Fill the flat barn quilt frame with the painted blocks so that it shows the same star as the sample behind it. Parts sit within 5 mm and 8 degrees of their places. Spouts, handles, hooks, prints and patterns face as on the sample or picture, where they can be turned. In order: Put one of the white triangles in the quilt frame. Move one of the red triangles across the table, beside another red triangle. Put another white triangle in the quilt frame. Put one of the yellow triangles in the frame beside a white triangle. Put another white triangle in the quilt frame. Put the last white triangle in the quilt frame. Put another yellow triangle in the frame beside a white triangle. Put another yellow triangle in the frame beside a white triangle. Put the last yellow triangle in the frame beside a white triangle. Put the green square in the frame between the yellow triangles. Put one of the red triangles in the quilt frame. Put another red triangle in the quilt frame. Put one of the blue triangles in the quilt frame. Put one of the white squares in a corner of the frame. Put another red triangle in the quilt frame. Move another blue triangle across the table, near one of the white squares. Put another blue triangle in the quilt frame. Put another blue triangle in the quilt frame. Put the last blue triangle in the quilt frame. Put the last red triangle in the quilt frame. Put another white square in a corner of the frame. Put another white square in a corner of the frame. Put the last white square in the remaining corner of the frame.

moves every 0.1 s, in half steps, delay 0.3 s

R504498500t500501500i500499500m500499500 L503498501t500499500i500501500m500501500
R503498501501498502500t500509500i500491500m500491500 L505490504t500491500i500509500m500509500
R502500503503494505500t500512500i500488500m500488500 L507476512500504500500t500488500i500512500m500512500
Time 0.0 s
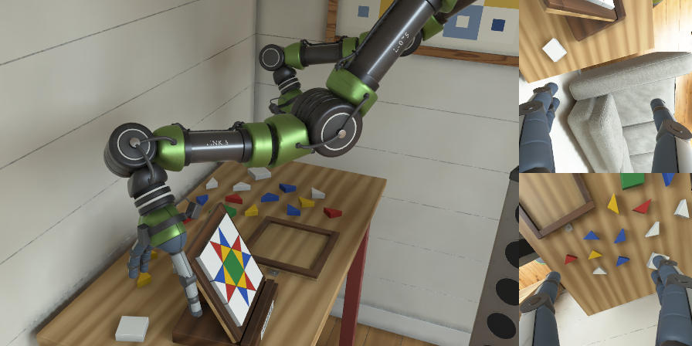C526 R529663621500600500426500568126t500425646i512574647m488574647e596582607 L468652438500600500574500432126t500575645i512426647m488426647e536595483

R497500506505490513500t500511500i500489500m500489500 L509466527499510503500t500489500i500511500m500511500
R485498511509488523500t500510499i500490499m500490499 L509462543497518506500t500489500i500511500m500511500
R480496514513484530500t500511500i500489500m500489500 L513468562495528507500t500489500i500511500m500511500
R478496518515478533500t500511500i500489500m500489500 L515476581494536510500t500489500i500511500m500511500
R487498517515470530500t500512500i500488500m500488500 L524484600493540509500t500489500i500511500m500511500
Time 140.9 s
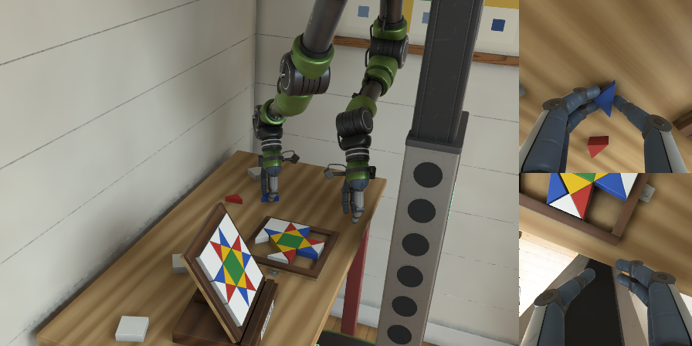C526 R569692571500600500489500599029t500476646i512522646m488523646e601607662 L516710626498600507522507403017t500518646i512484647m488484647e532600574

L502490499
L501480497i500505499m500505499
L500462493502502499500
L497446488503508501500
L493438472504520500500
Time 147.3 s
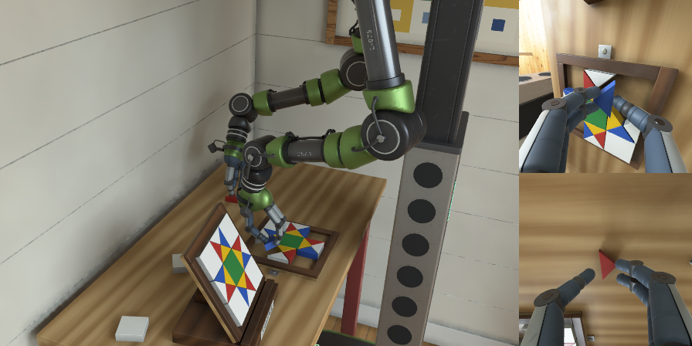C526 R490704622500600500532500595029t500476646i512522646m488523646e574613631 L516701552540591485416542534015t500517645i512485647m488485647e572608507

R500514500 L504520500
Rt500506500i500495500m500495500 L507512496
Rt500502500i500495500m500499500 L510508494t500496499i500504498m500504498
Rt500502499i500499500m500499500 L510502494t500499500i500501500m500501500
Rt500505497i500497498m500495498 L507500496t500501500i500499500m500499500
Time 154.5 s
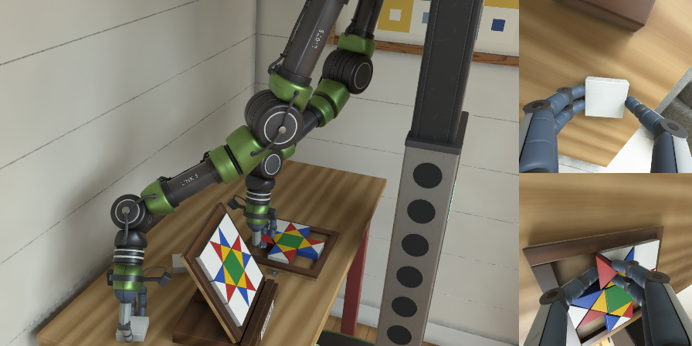C526 R512706560518591538534458584017t500482646i512517647m488515647e563608607 L442710480500600500497500400053t500535645i512465647m488465647e513608518

Rt500497500m500505500
hold
hold
L503496501
L503484501
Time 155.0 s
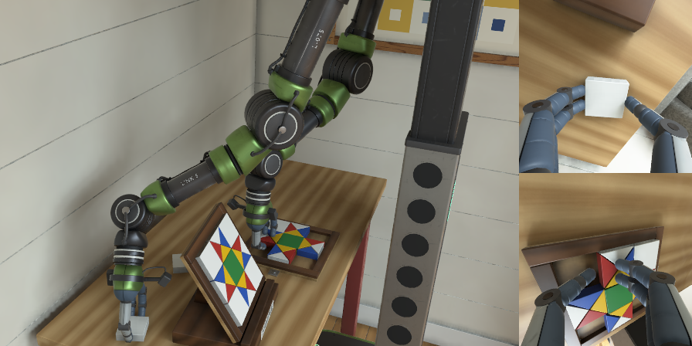C526 R512706560518591538534458584028t500477646i512522647m488522647e563608607 L442710480500600500497500400053t500535645i512465647m488465647e513608518

R503496501 L503468505
R503486501 L508448525500496500500
R503472505t500496500i500503500m500503500 L514436552500490500500
R503458521498504501500t500488500i500512500m500511500 L522438585500482500500
R502450543495508503500t500482500i500518500m500518500 L528450611500476500500
R501458573493514504500 L533468627500472500500
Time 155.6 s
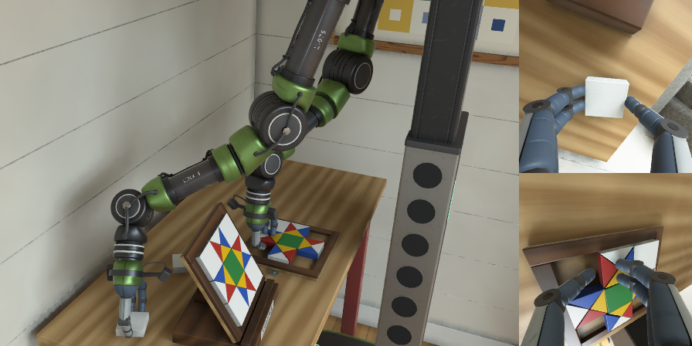C526 R512706560518591538534458584029t500477646i512523647m488523647e564608607 L442706481499600500498500400053t500535645i512465647m488465647e517609519

R499468598491518505500 L537482634500470500500
R500482611490520506500 L541492633502468499500
R501492616490520506500 L546496633502466499500
R501496616491522508500 L554500628502464499500
R501498616491522508500 L562500626502464499500
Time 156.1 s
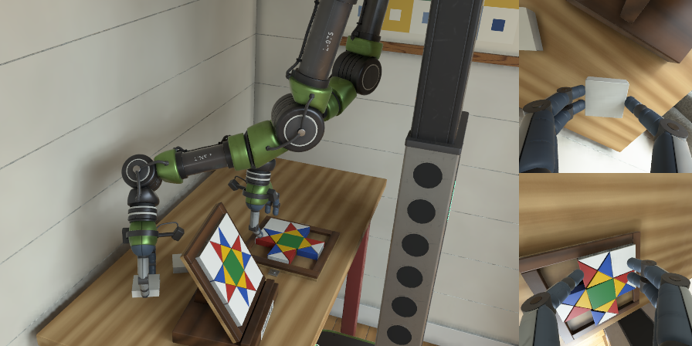C526 R512698570518592534540462583063t500459646i512539647m488540647e572612618 L447696503499600500514500401053t500535645i512465647m488465647e527612526

R501498616492522510500 L574500619502462499500
R499500617490522511500 L585498613502460499500
R500500618492522510500 L596498601503458501500
R502500617492522510500 L605500589505458504500
R501498616492520510500 L612500576508458509500
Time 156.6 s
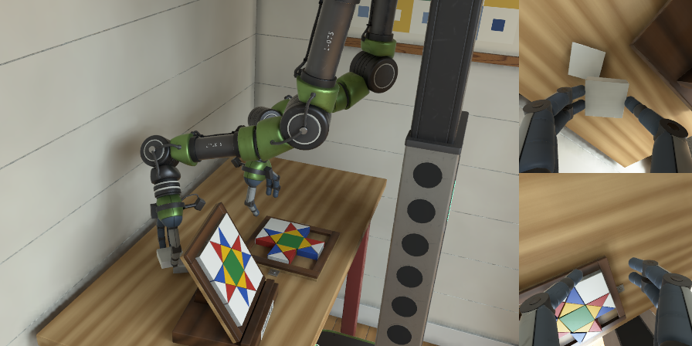C526 R511697594518596523555471578065t500458646i512541647m488541647e586614629 L458696529499600500538500408053t500535645i512465647m488465647e532613530

R501498616492520510500 L617500561513458513500
R501498616493522511500 L625500543514458512500
R501500616493522511500 L633502522512458509500
R501500616493522511500 L638500502508460502500
R500500614494522510500 L640500490505462497500
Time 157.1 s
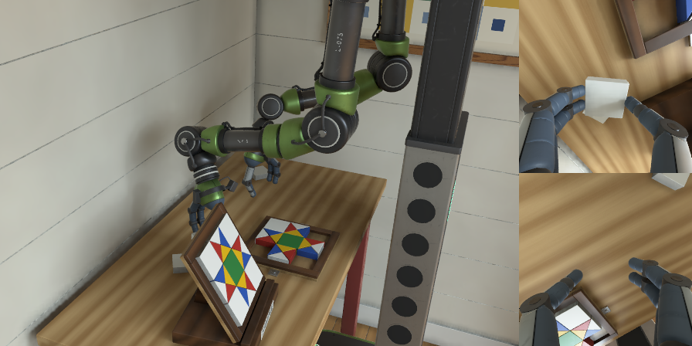C526 R510697618515598513568480571065t500458646i512541647m488541647e596613630 L479696548494600502563505423053t500535645i512465647m488465647e546614527

R498498615495522512500 L638502479502466492500
R498500615495522512500 L636502471498470489500
R501504616495522512500 L634506463495474484500
R501510613494520510500 L629508459493476483500
R500516599496518509500 L617514462494478485500
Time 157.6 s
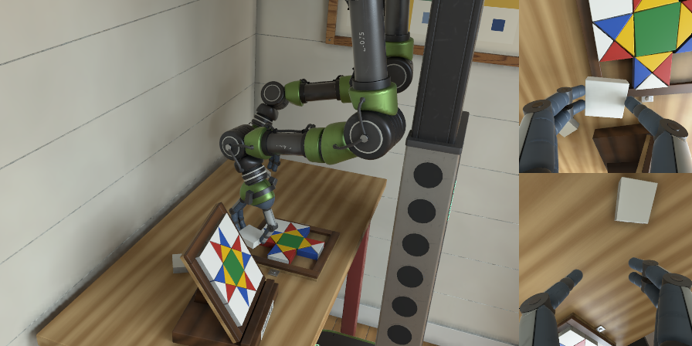C526 R510697642509600505580490560065t500458646i512541647m488541647e598613626 L506696550490599504582510444053t500535645i512465647m488465647e566610514

R499524582498514508500 L598518470496482493500
R500526556499510505500 L571520479498486497500
R500522532 L546520487
R502514515501504502500 L524514493502494499500
hold
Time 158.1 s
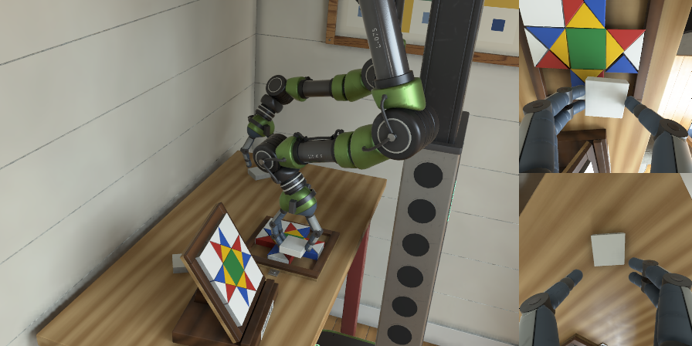C526 R509699664501600500588499548065t500458646i512541647m488541647e591613627 L532698543499600499591501459053t500535645i512465647m488465647e576605502

hold
hold
hold
hold
hold
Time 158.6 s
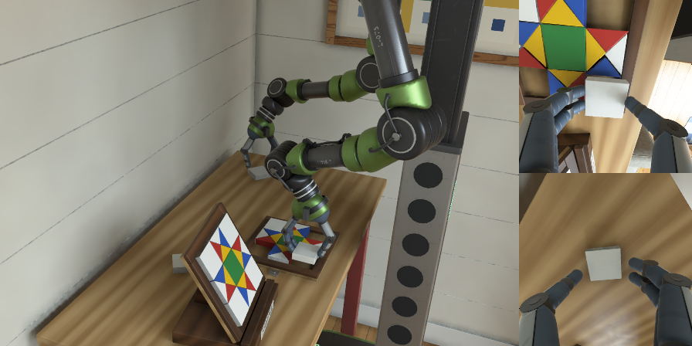C526 R509702668500600500589500545065t500458646i512541647m488541647e588614628 L538701541500600500593500463053t500535645i512465647m488465647e578603498

L500500500
hold
L500500500
L500500500
R500500500
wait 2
R499516498 L499504498498502501500
R500530496 L495508496497502502500
R500538496 L495514496
R499536498t500504500i500496500m500496500 L498516497
R500526500500498500500t500505500i500495500m500495500 L500514500
